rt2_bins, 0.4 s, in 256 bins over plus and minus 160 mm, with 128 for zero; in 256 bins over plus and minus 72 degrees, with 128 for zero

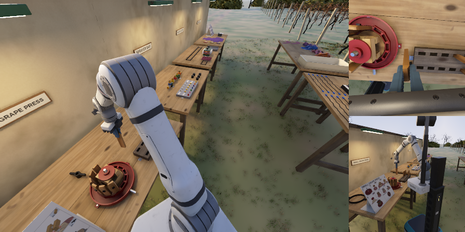R 573 138 274, 1 -1 -100, 73 -69 1, 11. Base. Camera -4 108 844, 64 -38 -67, -50 -86 0

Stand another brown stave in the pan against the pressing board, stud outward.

0 113 191 146 128 128 181 255 128 128 128
